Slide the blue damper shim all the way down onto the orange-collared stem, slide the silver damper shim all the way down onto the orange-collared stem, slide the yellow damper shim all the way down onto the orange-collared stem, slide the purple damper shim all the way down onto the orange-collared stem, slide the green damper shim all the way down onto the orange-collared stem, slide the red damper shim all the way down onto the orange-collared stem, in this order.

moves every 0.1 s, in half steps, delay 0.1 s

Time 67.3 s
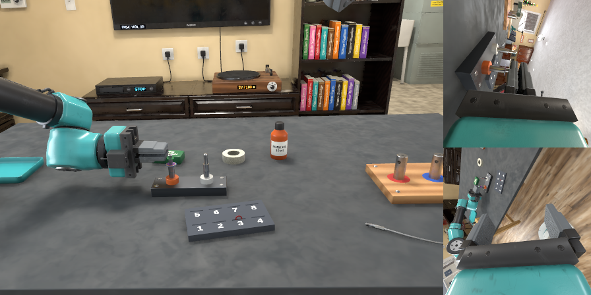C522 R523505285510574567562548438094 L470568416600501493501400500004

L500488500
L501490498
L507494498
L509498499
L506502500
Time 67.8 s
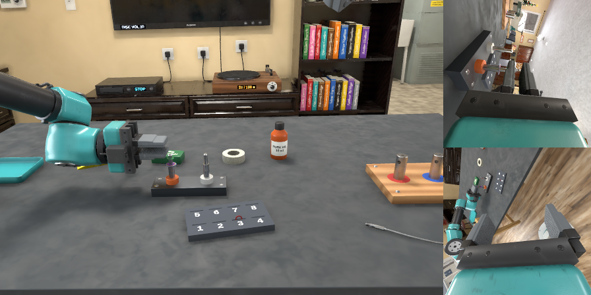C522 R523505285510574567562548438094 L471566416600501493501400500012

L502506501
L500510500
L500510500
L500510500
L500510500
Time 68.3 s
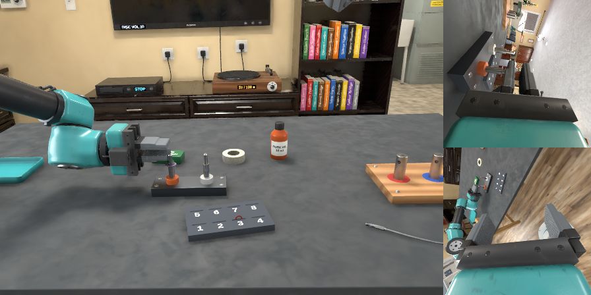C522 R523505285510574567562548438094 L471568416600501493501400500012

L500510500
L500508500
L500506500
L500504500
hold
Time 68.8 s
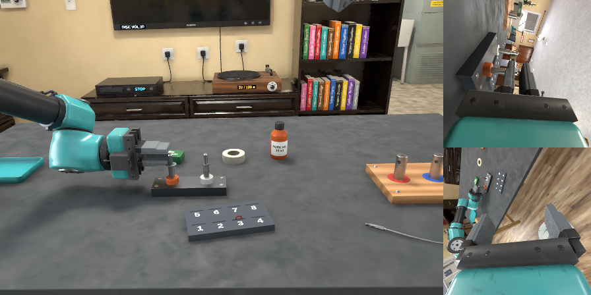C522 R523505285510574567562548438094 L471570416600501493501400500011

hold
L498496499
L496490501
L485478501506502502500
L477470501511504506500
L485462499520506509500
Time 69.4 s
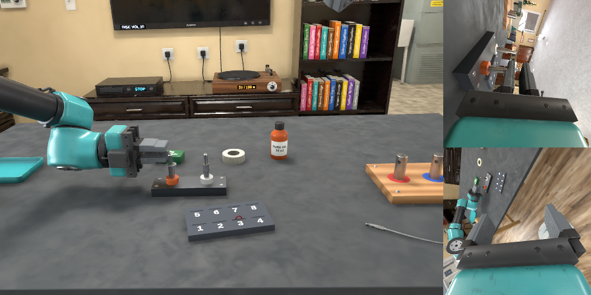C522 R523505285510574567562548438094 L470567416600502492501400498012

L502458494527508513518
L515460488531508514500
L519464481533510515500
L522472478530510516500
L526472473530510516500
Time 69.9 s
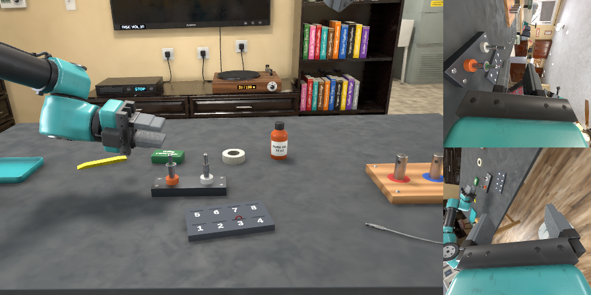C522 R523505285510574567562548438094 L470557414598515487512404473030

L529478470531510514500
L533482469531510514500
L537490464533510515500
L536492461533508515500
L536496461531508514500
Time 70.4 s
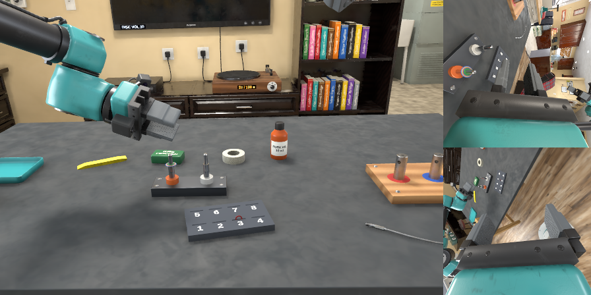C522 R523505285510574567562548438094 L479552405593533486520419445030

L538496460531510514500
L538502460530510516500
L538506460532510517500
L538516460533510515500
L536526461531508514500
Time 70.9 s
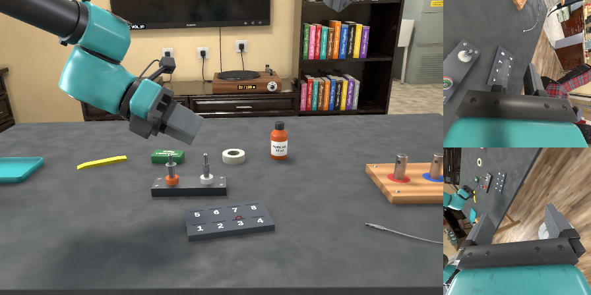C522 R523505285510574567562548438094 L490552393585551491524446420030

L533534464530508516500
L530542466530510516500
L529548470531510514500
L523550474531508514500
L521552475533508515500
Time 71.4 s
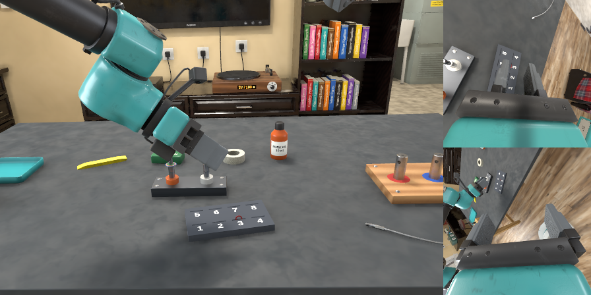C522 R523505285510574567562548438094 L499563384577564501522475406030

L517550480531508514500
L511552487523508512500
L506554494518506510500
L501534498511502506500
L501510498
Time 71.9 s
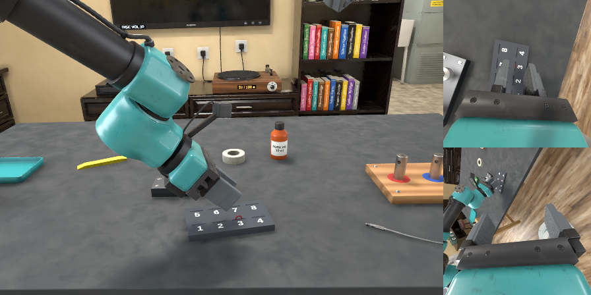C522 R523505285510574567562548438094 L502577380570571511517499401030

hold
hold
hold
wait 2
L508510503500500500484
L518518504
